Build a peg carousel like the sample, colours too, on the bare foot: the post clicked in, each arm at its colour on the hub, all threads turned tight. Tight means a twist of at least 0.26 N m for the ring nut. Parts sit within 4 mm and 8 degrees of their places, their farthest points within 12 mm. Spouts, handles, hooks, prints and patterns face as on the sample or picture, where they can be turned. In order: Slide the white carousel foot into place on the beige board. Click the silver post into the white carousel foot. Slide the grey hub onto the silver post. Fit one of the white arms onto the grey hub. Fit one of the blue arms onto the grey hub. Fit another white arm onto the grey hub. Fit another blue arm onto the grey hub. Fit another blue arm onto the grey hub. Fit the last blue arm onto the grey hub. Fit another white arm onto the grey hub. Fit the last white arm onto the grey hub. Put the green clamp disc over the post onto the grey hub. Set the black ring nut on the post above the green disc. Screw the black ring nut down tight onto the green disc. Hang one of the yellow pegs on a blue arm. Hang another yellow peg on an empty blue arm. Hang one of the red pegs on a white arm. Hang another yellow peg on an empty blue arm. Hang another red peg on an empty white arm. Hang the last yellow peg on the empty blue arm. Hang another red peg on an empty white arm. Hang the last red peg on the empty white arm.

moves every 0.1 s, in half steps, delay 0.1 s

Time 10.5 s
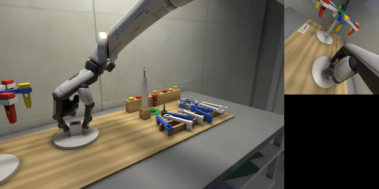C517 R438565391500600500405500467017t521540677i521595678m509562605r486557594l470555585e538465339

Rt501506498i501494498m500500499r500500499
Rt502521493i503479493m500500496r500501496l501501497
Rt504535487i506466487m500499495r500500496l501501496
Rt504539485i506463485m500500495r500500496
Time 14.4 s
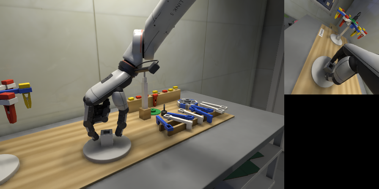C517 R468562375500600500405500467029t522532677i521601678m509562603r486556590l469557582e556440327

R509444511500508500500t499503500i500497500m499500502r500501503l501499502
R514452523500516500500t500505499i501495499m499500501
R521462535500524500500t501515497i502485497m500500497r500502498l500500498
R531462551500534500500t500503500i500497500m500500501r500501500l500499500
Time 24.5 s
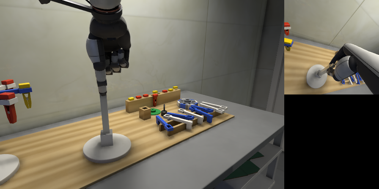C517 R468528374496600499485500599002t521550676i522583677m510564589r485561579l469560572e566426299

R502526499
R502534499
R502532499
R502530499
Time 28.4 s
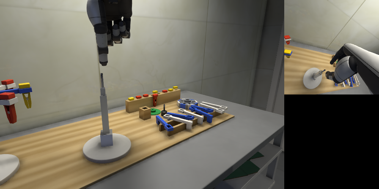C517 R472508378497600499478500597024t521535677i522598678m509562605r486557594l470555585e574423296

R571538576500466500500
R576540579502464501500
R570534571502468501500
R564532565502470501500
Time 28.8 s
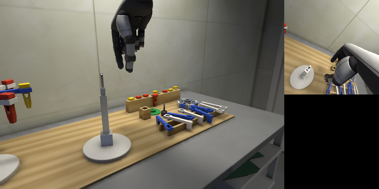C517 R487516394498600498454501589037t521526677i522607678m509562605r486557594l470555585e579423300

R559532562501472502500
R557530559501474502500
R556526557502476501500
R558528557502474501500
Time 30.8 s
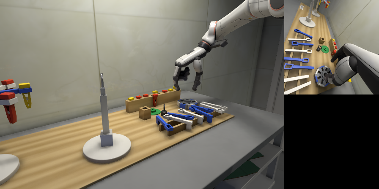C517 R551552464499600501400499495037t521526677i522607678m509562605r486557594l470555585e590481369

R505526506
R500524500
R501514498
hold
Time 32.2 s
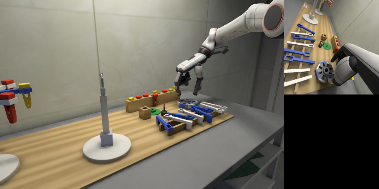C517 R552559466500600500400500493037t521526677i522607678m509562605r486557594l470555585e590486370

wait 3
Rt500499500i500502501m500500501
Rt500490501i502512502m499501516
Rt500476502i506522503m498513545
Rt500466499i507532499m498553564
Rt501472498i509527497m501582551
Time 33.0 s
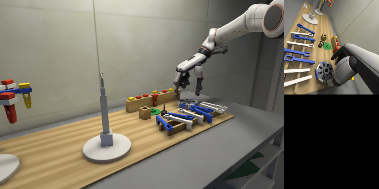C517 R552559466500600500400500493082t521502678i527632680m507579655r486557594l470555585e590486370

Rt500482497i507517497m502559525
Rm502532502
Rm501513499
hold
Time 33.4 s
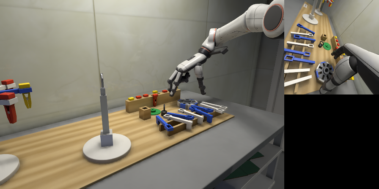C517 R552559466500600500400500493136t521485675i534648677m509644678r486557594l470555585e590486370

R501506496t500505501i500494501m500493500
R503522497t500511502i500489501m500488500
R505534497t500514501i500490500m500489500
R505536497501498498500t500506500
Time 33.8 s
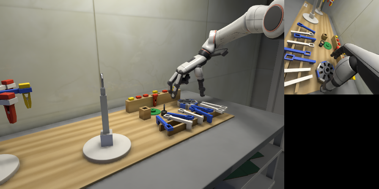C517 R552563466500600500400500493119t522495677i533636679m509636678r486557594l470555585e590487371

R503532497t500503500i500500499m500497500
R501526498t500502500
R501522498t500510501i500497501m500495500r500501497l500501498
R501520498t500501500i500499500m500499500r500501500l500501500
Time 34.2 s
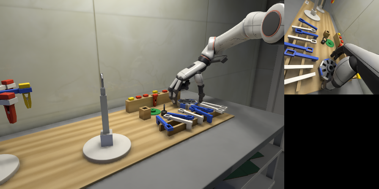C517 R553570466500600500400500492111t522501677i533635679m509633678r486557593l470555584e590490371

R501516498t500507501i500495500m500496500r500500498l500501498
Rt500496499i500500499m500502500r500500502l500500501
R501498498
Rt500498499i500499500m500497500
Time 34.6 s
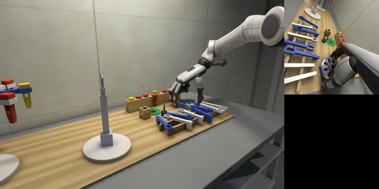C517 R553572466500600500400500492110t522501677i533633678m509632678r486557594l470556584e590490371

Rt500506500i500492500m500490500
Rt500513500i500488500m500488500
Ri500490500m500495500
Rt500499500i500495500
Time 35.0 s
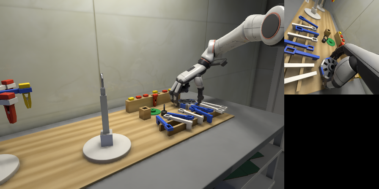C517 R553572466500600500400500492093t522508677i534623678m509623678r486557594l469556584e590490371

Rt500507500m500496499r500500499
Rt501524499i499490500m500488498r500500496l501500497
Rt502540496i499483499m500482497l501501496
Rt502543495i499480499m499480497r500500496
Rt502540495i499479499m499479497r500500496l501501496
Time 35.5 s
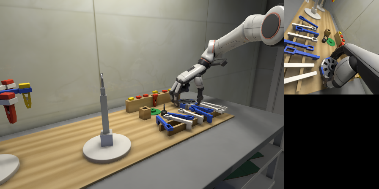C517 R553572466500600500400500492090t521511677i534622678m509622678r486557590l470557581e590490371

Rt502537496i499480499m499480497r500500496
Rt502535496i499482499m500481497r500501496l500501497
Rt502533496i499483499m500483497r499501496l500501497
R501494498t502532497i499484499m500484498r499501496l500501497
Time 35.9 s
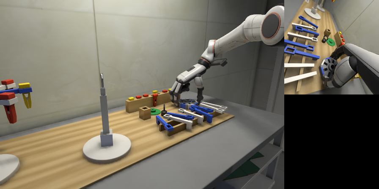C517 R553572466500600500400501492090t521510677i534621678m509621678r486558585l470558577e590490371

R501476498t502530497i499485499r500501496l500501497
R499452496t502529497m499485498r500501497l500501497
R495428490500502500500t502528498i499486500r500502497
R486420483500504500500m499486498
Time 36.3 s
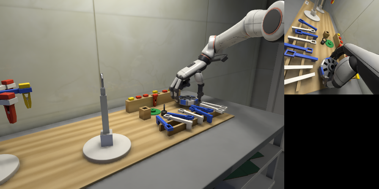C517 R552563465500600500400500492090t522510677i534621678m509621678r486559580l469559573e590485370

R470422468500506500500t501527498i499487499r499502499
R456434451500510500500t501528498i499486499m500486498
R443442439500514500500
R436446428500516500500
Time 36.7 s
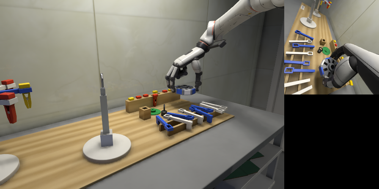C517 R541547454500600501400500502090t522510677i534621678m509621678r485561580l469559573e586462360

R429450422500516500500
R424450419500516500500
R425448417498516499500t501527498i499487499m500487498
R425448417498516501500
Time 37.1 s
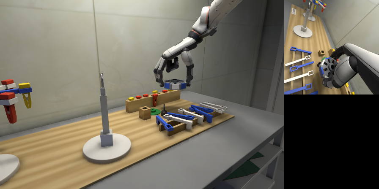C517 R527538439501600501401501513091t522510677i534621678m509621678r485561580l469559573e581443343

R425448417499516502500
R425448417500518500500
R425446417500518500500t501526498i499488500
R424448419499516502500
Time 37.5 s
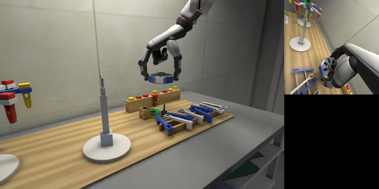C517 R510527420501600501404500527091t522510677i534621678m509621678r485561580l469559573e578431325

R424448419499516502500t501525499
R424448419500516500500
R425448417500518500500t501526498
R425448417499518502500t501528498i499487499
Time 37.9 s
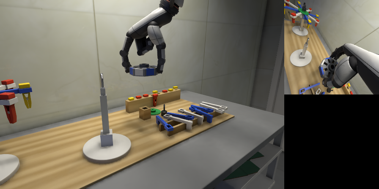C517 R493516403501600501408500539091t522509677i534621678m509621678r485561580l469559573e578425310

R425448417499516502500t501529498i499486500m499486498
R426448419499516502500
R426448419499516502500t501528498
R433452425499516502500t502529498i499486499m500486498
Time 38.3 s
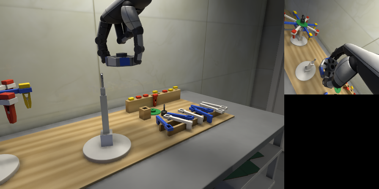C517 R477506385500600501414500551091t522510677i533621678m509621678r485561580l469559573e579423300

R444464437498514501500
R461480455498508501500t502530497i499485499m500485498
R478506475500504500500
R493532489500502500500
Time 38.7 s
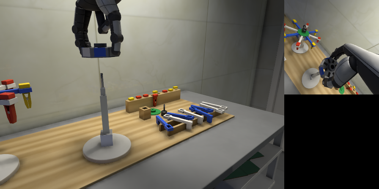C517 R467502375500600501418500557090t522510677i533621678m509621678r485561580l469559573e578422297

R499540496t501529498i499486499m500486498
R502532499t501528498i499487499
R504518499499500502500t501527498m500487498
hold
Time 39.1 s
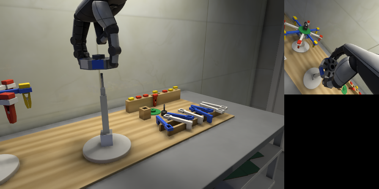C517 R467509374500600500418500557090t522510677i533621678m509621678r485561580l469559573e576423298

Rt501526499i499488500
hold
Rt501525499
Rt501527498i499487499
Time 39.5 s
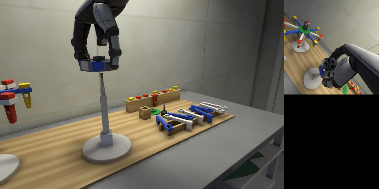C517 R467509374500600500418500557091t522509677i533621678m509621678r485561580l469559573e577423298

Rt501530497i499486499m499486498
R504498501t501531497i499485499m499485498
hold
Rt501529498i499486500m500486498
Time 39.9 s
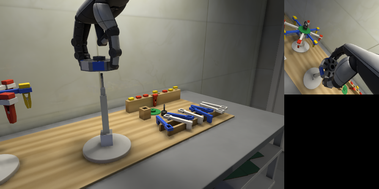C517 R467509375500600500418500557090t522510677i533621678m509621678r485561580l469559573e577423298

hold
Rt501528498
hold
Rt501529497
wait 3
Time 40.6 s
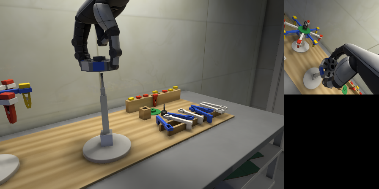C517 R467509375500600500418500557090t522510677i533621678m509621678r485561580l469559573e577423298

hold
Rt501527498i499487499
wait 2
R506504495500498500500t500526498m500487498
R508512494498494499500t500525499i500488500
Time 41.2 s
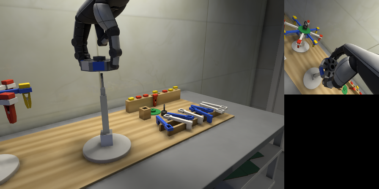C517 R467510374500600500418500557090t522510677i533621678m509621678r485561580l469559573e577423298

R507522496m500488499
R505526497t500524499
R503530497t501526498m499487498
R502530499t501528498i499486500m499486498
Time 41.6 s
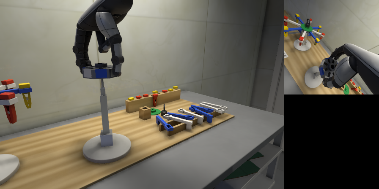C517 R468516374500600499416500555091t521509677i534621678m509621678r485561580l469559573e576423299

R502530499
R502528499t502528498
R502530499t502529498i499486499m500485498
R502530499
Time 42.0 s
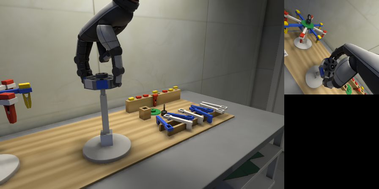C517 R468523374500600499416501555091t521510677i534621678m509621678r485561580l469559573e574424300

R504528499
R504526499
R502514499
hold
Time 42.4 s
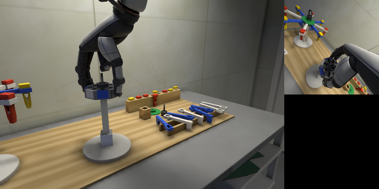C517 R468528374500600499416500555090t522509677i534621678m509621678r485561580l469559573e573424301

hold
R502502499t501521499i499490500m500490499
Rt500507500i500497500m500496500
Rt500499500i500501500m500501500
Rt500499500i500501500m500501500
Rt500499500i500502500m500502500
Rt500498500i500502500m500502500
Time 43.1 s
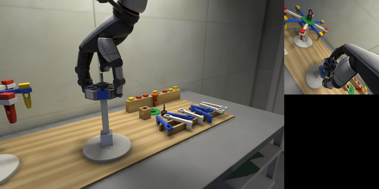C517 R468528374500600500416500555095t521507677i534623678m509623678r485561580l469559573e573424301

Rt500495500i500506500m500507500r500499502l500499502
Rt500494500i500507500m500508500r500498506l500500504
Rt500496500r500498505l500499505
Rt500499500r500498509l501497507
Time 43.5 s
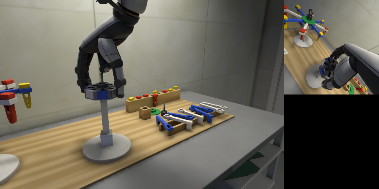C517 R468529374500600499416501555108t521501677i534630678m509631678r486559585l468559576e573424301

R502492499l501497506
R502474499r500499506
R502452501r500500503l501500502
R502430501r500500502l501500502
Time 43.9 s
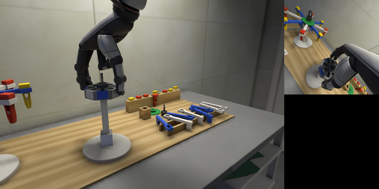C517 R468523374500600500416500555108t521501677i534631678m509632678r486557592l469556583e574424300

R504422499
R506436500500502500500r500500501
R511458505500506500500t500503500i500497500m500497500
R522488511499516502500t500509500i500492500m500492500
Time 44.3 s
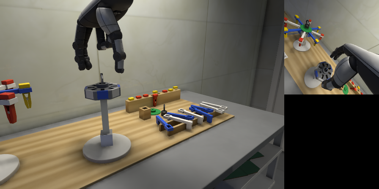C517 R469510374500600500418500557107t521502677i534630678m509631678r486557594l470556584e577422297

R533510516499524502500t500512500i500488500m500488500
R547528525499534502500t500512500i500488500m500488500
R557536532499542502500t500511500i500488500m500488500
R565542534501548502500t500510500i500488500m500488500
